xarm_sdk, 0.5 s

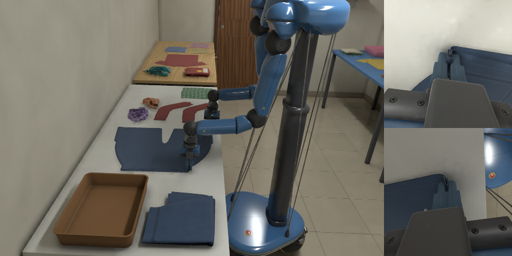R 325 -174 25, 3 0 -100, -99 10 -3, 4. L 456 248 20, 2 0 -100, 100 -3 2, 9. Base. Camera 448 1634 950, 0 -89 -45, -100 -1 2
right.set_servo_cartesian([325.4, -174.0, 25.5, -178.4, 0.1, -95.8])
right.set_gripper_position(36)
left.set_servo_cartesian([455.8, 247.9, 19.9, 178.6, -0.1, 88.1])
left.set_gripper_position(80)
base.move(0.0, 0.0, 0.0)

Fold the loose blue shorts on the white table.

right.set_servo_cartesian([331.6, -174.1, 78.0, -172.9, 0.7, -95.4])
right.set_gripper_position(9)
left.set_servo_cartesian([451.3, 247.8, 50.1, 173.0, -0.5, 88.1])
left.set_gripper_position(43)
